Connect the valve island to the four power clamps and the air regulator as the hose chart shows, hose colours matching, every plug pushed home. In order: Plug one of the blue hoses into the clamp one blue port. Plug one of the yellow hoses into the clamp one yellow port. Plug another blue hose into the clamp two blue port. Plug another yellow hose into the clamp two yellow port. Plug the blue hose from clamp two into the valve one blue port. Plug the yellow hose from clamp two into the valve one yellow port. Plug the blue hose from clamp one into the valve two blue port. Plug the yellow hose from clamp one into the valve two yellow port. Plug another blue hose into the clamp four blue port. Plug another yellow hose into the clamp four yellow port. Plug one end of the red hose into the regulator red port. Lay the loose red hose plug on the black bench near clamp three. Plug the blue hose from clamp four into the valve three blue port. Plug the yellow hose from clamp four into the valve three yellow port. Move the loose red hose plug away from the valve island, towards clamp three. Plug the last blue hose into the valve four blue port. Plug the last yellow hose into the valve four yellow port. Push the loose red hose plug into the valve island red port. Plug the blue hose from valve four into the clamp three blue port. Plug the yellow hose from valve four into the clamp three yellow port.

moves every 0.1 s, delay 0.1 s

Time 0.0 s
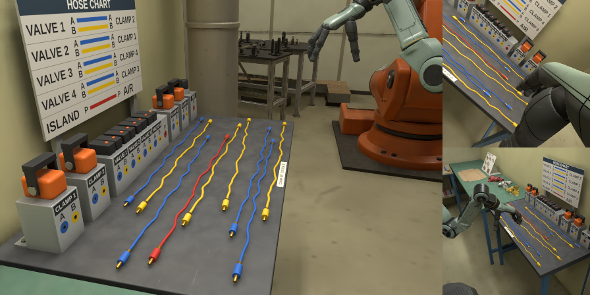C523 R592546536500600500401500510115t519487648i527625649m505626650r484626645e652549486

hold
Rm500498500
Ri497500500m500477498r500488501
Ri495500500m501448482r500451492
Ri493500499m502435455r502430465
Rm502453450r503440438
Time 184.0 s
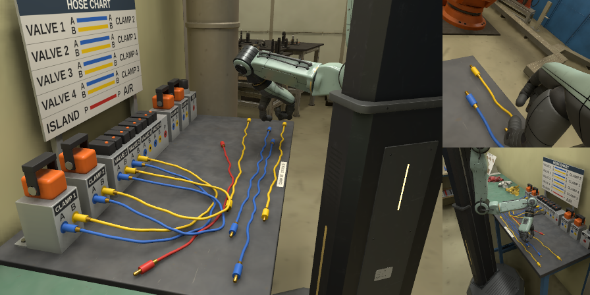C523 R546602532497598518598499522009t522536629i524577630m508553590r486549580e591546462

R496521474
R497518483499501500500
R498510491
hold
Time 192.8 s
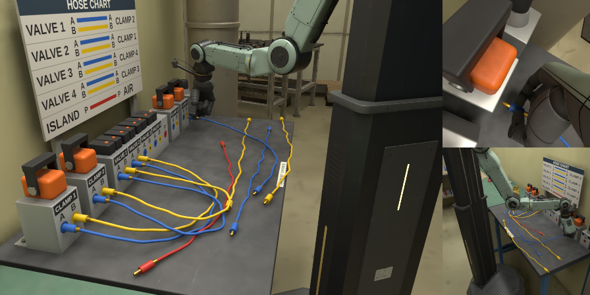C523 R475608563476590463527543586000t520546627i525572630m508554576r486552568e548539498

R496499501
R495499501
R495500501
R495500501
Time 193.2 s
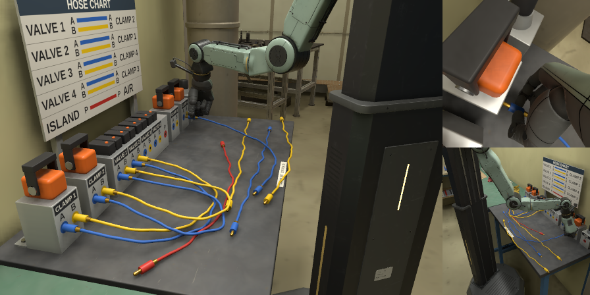C523 R472608563476590463527543586000t520546627i525572630m508554576r486552568e546538499

R495500501
R496500501
R497500501
hold
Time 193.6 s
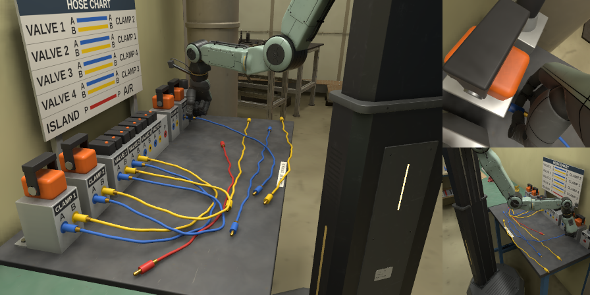C523 R471608564476590463527543586000t520546627i525572630m508554576r486552568e545537500

R498499501
hold
R498499500
hold
R496499500500502499500
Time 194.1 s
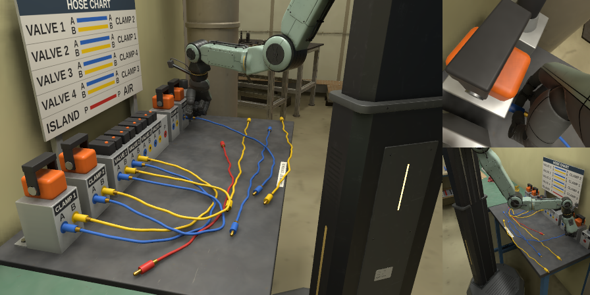C523 R471608564476590463527543586000t520546627i525572630m508554576r486552568e545537500

R493499501499505498500
R491498502498507497500
R489498503498507497500
R489499503498507497500
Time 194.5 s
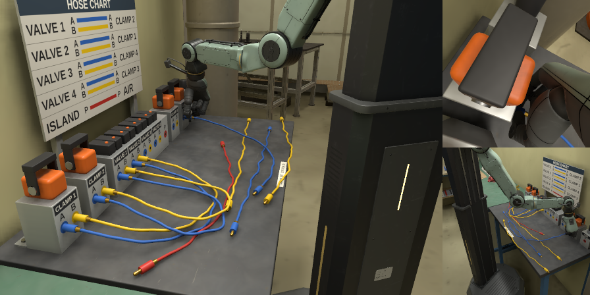C523 R469608564476590463537544582000t518546627i524572630m508554576r486552568e540535503

R487498503498508497500
R486498504499506498500
R484497504499503499500
R486498503500502499500
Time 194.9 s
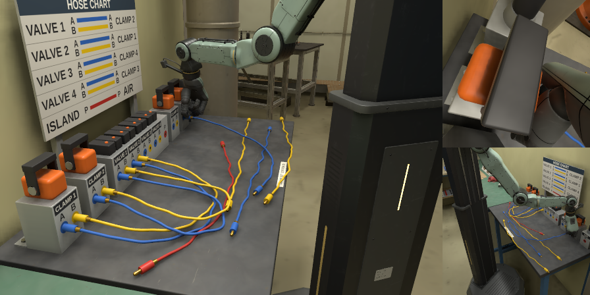C523 R467608564476590463546544577000t516547627i524573630m508554576r486552568e536531506

hold
R488497503
R488497503500499500500
hold
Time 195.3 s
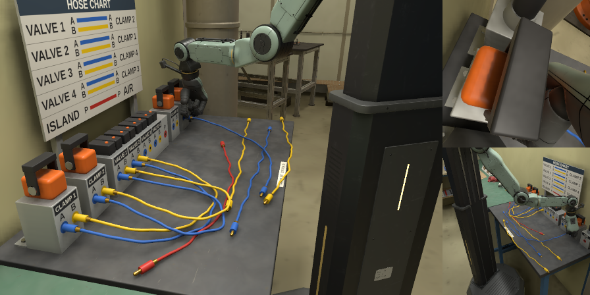C523 R467608564476590463547544576000t515548627i524573630m508554576r486552568e535531506

hold
R493498502
R501499500
R504499499
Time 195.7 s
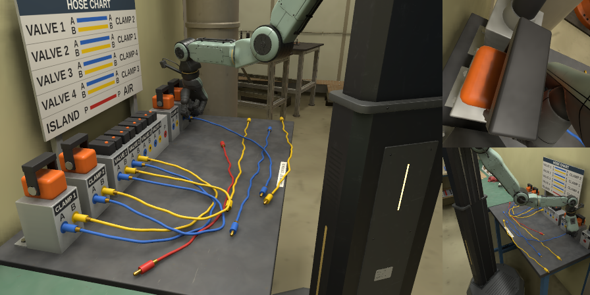C523 R468608564475590463546544577000t517547627i525572630m508554576r486552568e537532505

R503500499
R503500500
hold
hold
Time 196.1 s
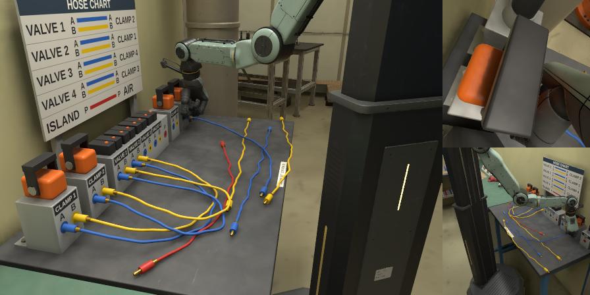C523 R468608564476590463546544577000t517547627i525572630m508554576r486552568e537532505

R500500500500500500500 B500500500
hold
hold
hold
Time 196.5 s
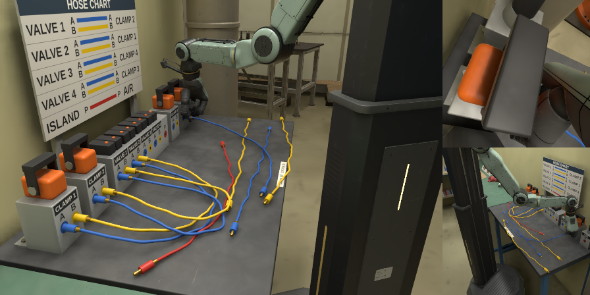C523 R468608564476590463546544577000t517547627i525572630m508554576r486552568e537532505

Rt506517490i503483490
Rt502507497i501493497
Rt499500500i499500500
Rt499499500
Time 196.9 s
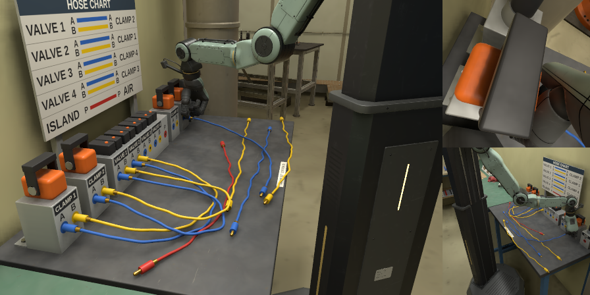C523 R468608564476590463546544577000t517546628i527573631m508554576r486552568e537532505

Rt500499500i499501500
Rt501499500i499501500
Rt501497500i499502500
Rt502490500i498506499m500499503r500499503
Rt503489501i498507499m500500507r500499506
